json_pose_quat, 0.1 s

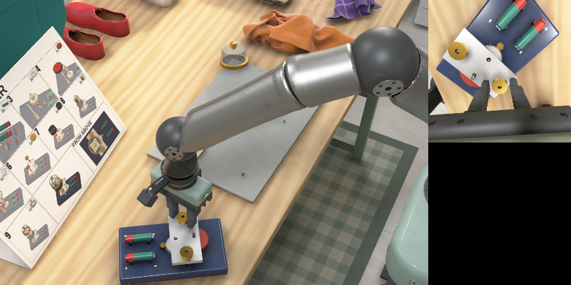R 518 320 69, 0 0 -100, 100 -9 0, 33. Base. Camera 121 909 1027, 33 -60 -73, -87 -49 0
{"arm": {"position": [0.518, 0.320, 0.069], "rotation": [0.001, 0.739, 0.674, -0.001], "gripper": 0.033}, "base": [0.000, 0.000, 0.000]}

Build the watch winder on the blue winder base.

{"arm": {"position": [0.519, 0.312, 0.090], "rotation": [0.001, 0.728, 0.685, 0.000]}}
